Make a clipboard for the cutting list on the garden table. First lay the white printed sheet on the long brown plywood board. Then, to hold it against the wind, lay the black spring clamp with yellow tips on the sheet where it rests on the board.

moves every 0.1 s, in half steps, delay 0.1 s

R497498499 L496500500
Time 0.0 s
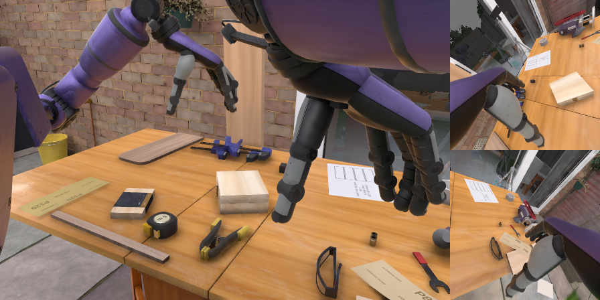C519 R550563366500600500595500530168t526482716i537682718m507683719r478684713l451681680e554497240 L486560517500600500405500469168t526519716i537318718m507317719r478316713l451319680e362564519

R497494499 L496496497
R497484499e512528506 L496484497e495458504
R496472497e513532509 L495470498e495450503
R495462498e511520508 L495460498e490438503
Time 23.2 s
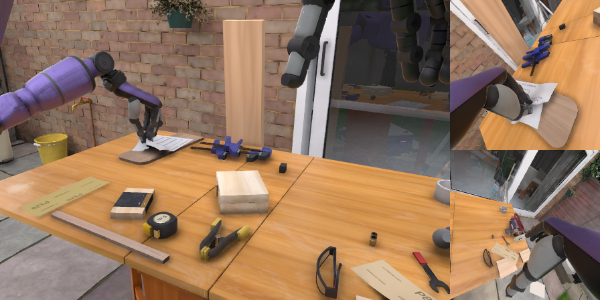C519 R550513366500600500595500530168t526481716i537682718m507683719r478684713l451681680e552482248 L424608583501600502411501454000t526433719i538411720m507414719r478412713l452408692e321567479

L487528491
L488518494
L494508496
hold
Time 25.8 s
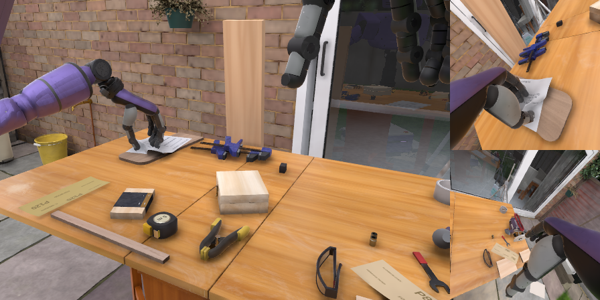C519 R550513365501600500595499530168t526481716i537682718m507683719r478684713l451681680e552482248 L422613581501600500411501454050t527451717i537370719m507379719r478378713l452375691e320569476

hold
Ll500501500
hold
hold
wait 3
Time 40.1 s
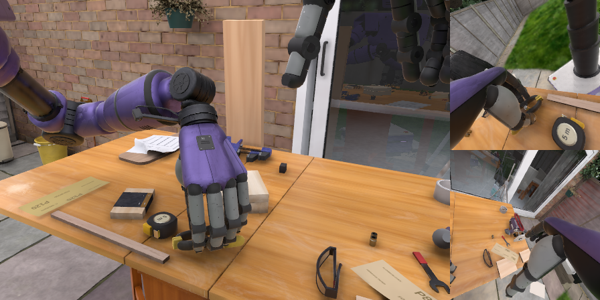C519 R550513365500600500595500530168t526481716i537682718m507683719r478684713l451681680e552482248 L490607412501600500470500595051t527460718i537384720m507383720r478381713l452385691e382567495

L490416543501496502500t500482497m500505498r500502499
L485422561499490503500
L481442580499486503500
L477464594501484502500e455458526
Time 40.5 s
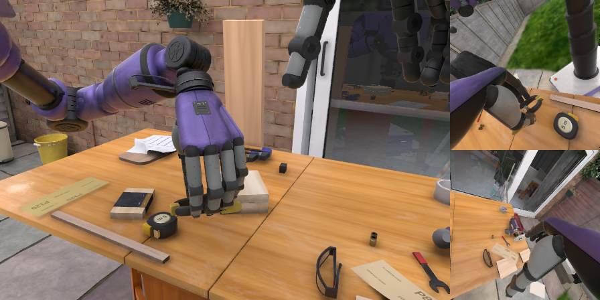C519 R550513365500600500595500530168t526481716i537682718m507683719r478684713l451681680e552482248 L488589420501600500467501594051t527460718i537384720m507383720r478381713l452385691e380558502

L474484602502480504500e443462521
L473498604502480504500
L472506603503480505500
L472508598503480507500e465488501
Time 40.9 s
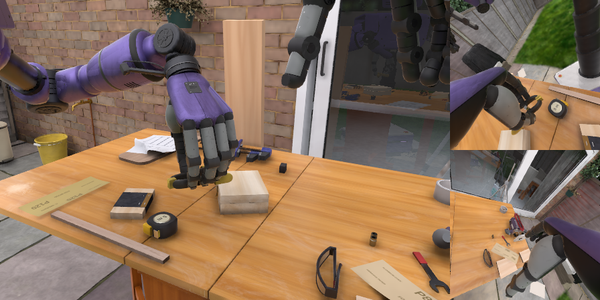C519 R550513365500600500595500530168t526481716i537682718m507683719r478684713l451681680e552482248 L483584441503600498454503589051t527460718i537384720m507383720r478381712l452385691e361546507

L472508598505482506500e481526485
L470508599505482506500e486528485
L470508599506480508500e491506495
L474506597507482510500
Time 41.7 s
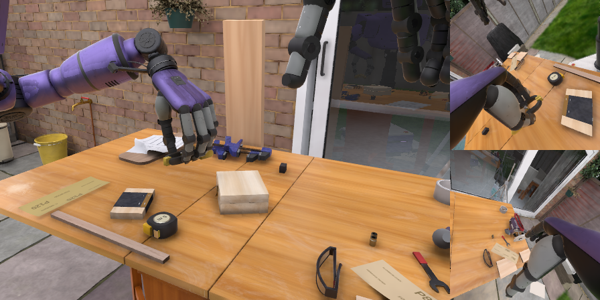C519 R550513365500600500595500530168t526481716i537682718m507683719r478684713l451681680e552482248 L471586485503600497429504570051t526460718i537384720m507383720r478381713l452385691e336552498

L477502600507482505500
L476502601505480506500
L476502601504480505500
L475502603504480505500
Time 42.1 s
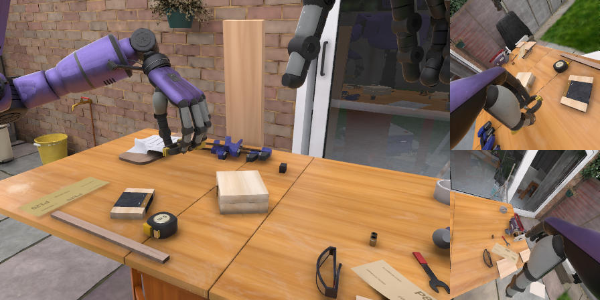C519 R550513365500600500595500530168t526481716i537682718m507683719r478684713l451681680e552482248 L466587507502600497419503559051t526460718i537384719m507383720r478380713l452385691e333553496

L474502602506480504500
L474502602506480504500
L474502602506480504500
L475502603504478505500e515464526
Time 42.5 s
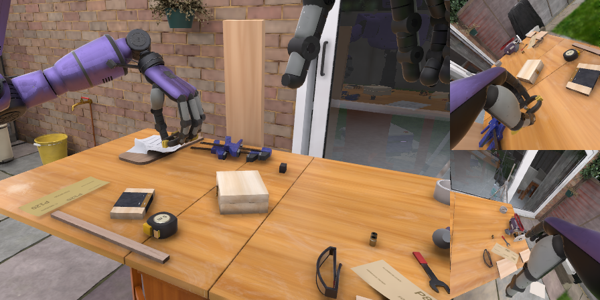C519 R550513365501600500595499530168t526481716i537682718m507683719r478684713l451681680e552482248 L460587529502600497411503546051t526460718i537384719m507383720r478380713l452385691e333552496

L475500603506478504500e515462526
L475500603505478502500e518466524
L475500603505478502500e520468523
L473502604505478502500e521468525
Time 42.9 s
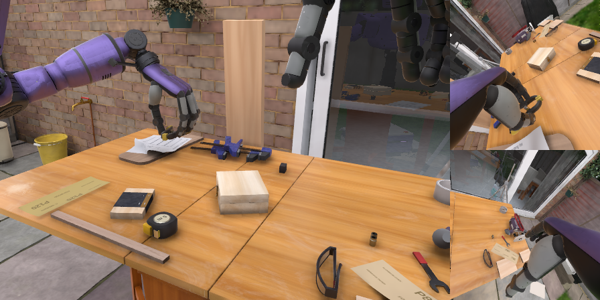C519 R550513365501600500595499530168t526481716i537682718m507683719r478684713l451681680e552482248 L455588552501600497405502532051t526460718i537384719m507383720r478380713l452385691e334548499

L473502604508478503500e522466527
L472502603508478503500e524466526
L474510597507480501500e528466526
L475524595507482501500e528470522
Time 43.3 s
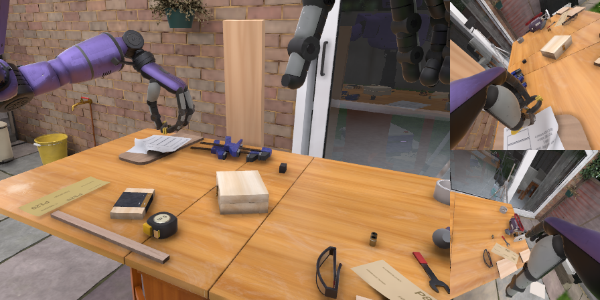C519 R550513365501600500595499530168t526481716i537682718m507683719r478684713l451681680e552482248 L449589574500600497401501517051t526460718i537384719m507383720r478380713l452385691e337543503

L478544578507484501500
L483556557509488500500
L487562533
L492560520509496500500
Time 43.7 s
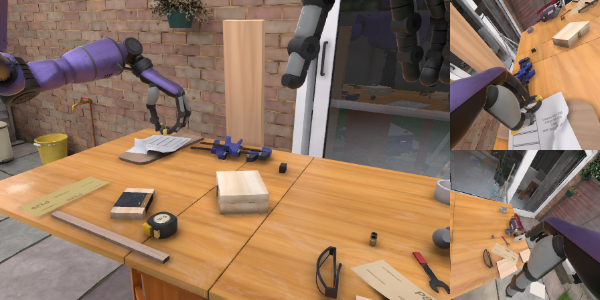C519 R550513366501600500595499530168t526481716i537682718m507683719r478684713l451681680e552482248 L445598590500600496400501506051t526460718i537384719m507383720r478380713l452385691e341540506

L494552510
L495544507
L495532503
L496522500
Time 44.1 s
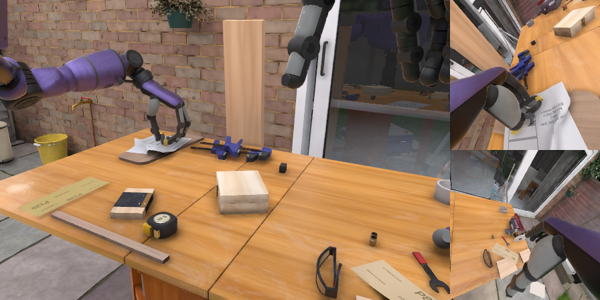C519 R550513366501600500595499530168t526481716i537682718m507683719r478684713l451681680e552482248 L444609594500600498400500505051t526460718i537384719m507383720r478380713l452385691e343543505

L497512499
hold
hold
hold
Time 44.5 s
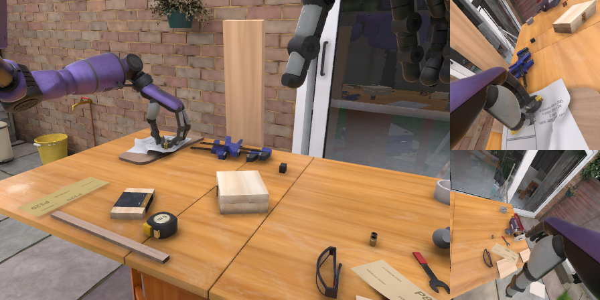C519 R550513365501600500595499530168t526481716i537682718m507683719r478684713l451681680e552482248 L444612595500600500400500505051t526460718i537384719m507383719r478381713l452385691e343545504

Lt501489498i500506499m501504499r500501500
Lt500498500i500501500m500501500r500501500
L496494497t500501500i500499500m500499500r500499500l500499500
L496482497t500502500i500498500m500497500r500497500l500497500
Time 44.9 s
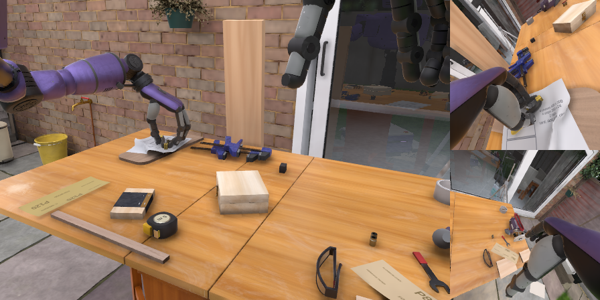C519 R550513365500600500595500530168t526481716i537682718m507683719r478684713l451681680e552482248 L444612595500600500400500505052t526461718i537384720m507383720r478380713l452385691e343545504

L496464497t500503500i500496500m500496500r500496500l500495500
L498446496t500505500i500492500m500492500r500493500l500491500
L498432492t500511500i500484500m500485500r500487500l500480500e511466519
L496426487t500517500i500479500m500482500r500483500l501478500e507462519
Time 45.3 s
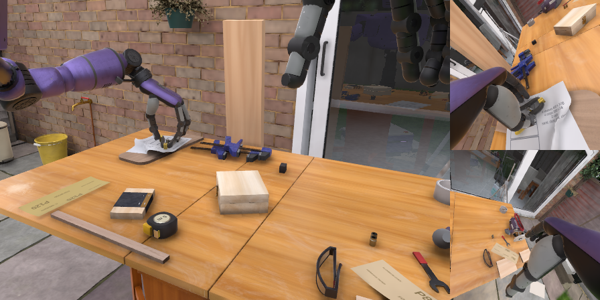C519 R550513365500600500595500530168t526481716i537682718m507683719r478684713l451681680e552482248 L444605595501600501400501505061t526465718i537378720m507377720r478375713l452379691e341543504

L490418471t500520500i500478500m500481500r500481500l501478500
L485414456t501512500m500485500r500485500
L481424443
L483438437l499495499
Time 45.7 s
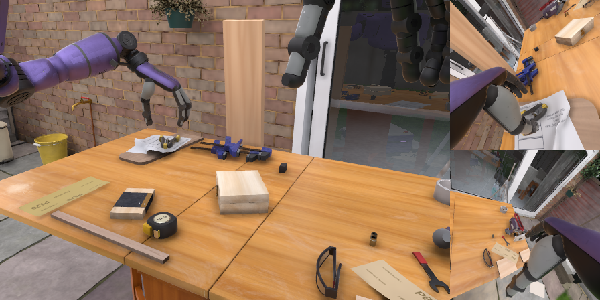C519 R550513365500600500595500530168t526481716i537682718m507683719r478684713l451681680e552482248 L442588590501600502400501504108t526486718i537352720m507353720r478352713l453350692e336541503

L486454438
L488458444
L488464452l500499500
L491468462
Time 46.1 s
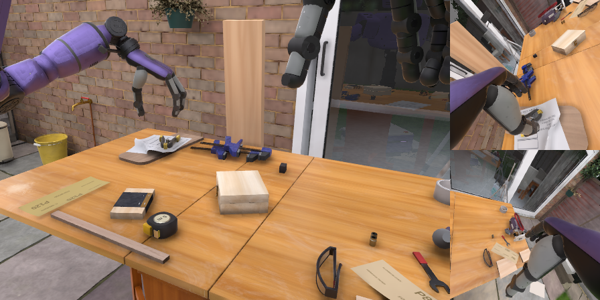C519 R550513365500600500595500530168t526481716i537682718m507683719r478684713l451681680e552482248 L438576578502600503400502503110t527487718i537351720m507350720r478350713l452346691e330546498

L492476470
L493482477
L496490487
hold
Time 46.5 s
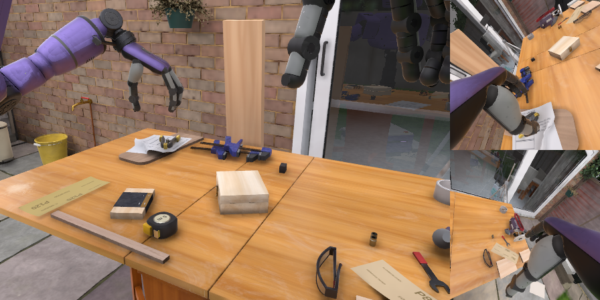C519 R550513365500600500595500530168t526481716i537682718m507683719r478684713l451681680e552482248 L436570572501600502400501504110t527487718i537351720m507350720r478350713l452345691e328547497

hold
hold
hold
hold
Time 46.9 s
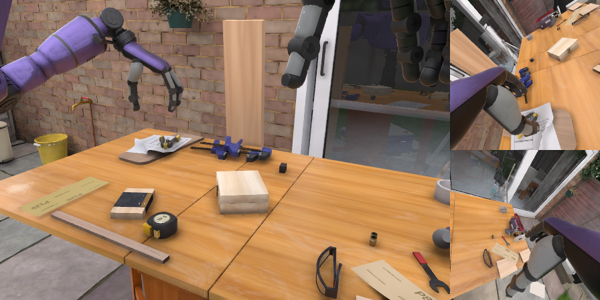C519 R550513366501600500595499530168t526481716i537682718m507683719r478684713l451681680e552482248 L436570571500600500400500505110t527487718i537351720m507350720r478350713l452345691e329546498

L499498498
L501496497
hold
L498498496
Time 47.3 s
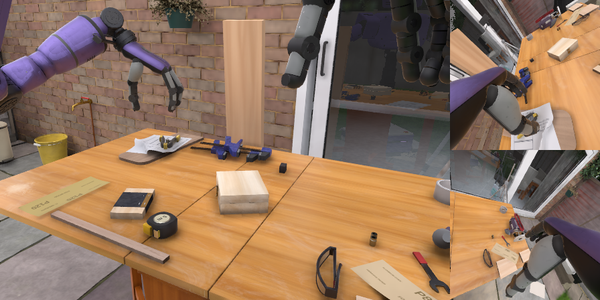C519 R550513366501600500595499530168t526481716i537682718m507683719r478684713l451681680e552482248 L436570571500600500400500505110t527487718i537351720m507350720r478350713l452345691e329546498

hold
hold
hold
hold
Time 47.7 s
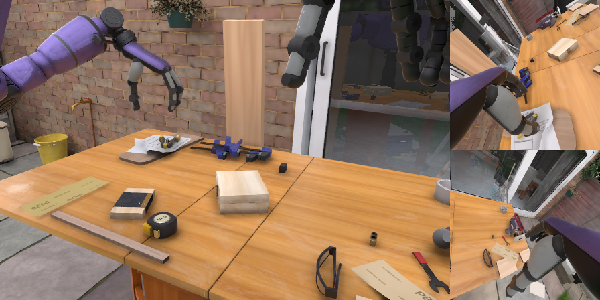C519 R550513365500600500595500530168t526481716i537682718m507683719r478684713l451681680e552482248 L436570571500600500400500505110t527487718i537351720m507350720r478350713l452345691e329546498

hold
hold
hold
hold
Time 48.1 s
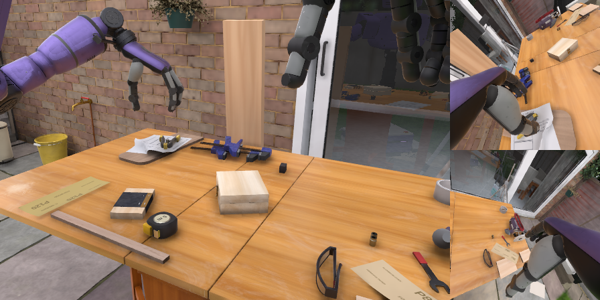C519 R550513365501600500595499530168t526481716i537682718m507683719r478684713l451681680e552482248 L436570571500600500400500505110t527487718i537351720m507350720r478350713l452345691e329546498

hold
hold
hold
hold
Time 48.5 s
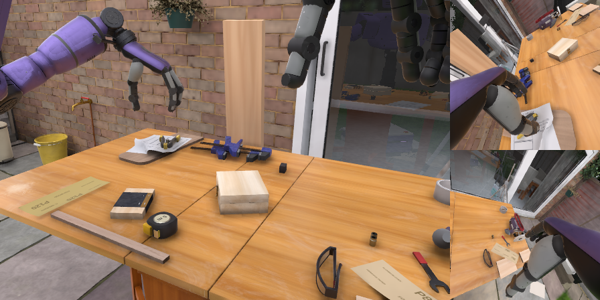C519 R550513365501600500595499530168t526481716i537682718m507683719r478684713l451681680e552482248 L436570571500600500400500505110t527487718i537351720m507350720r478350713l452345691e329546498

hold
hold
hold
hold
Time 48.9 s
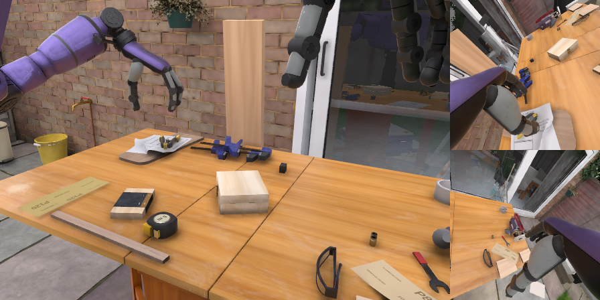C519 R550513365501600500595499530168t526481716i537682718m507683719r478684713l451681680e552482248 L436570571500600500400500505110t527487718i537351720m507350720r478350713l452345691e329546498

done
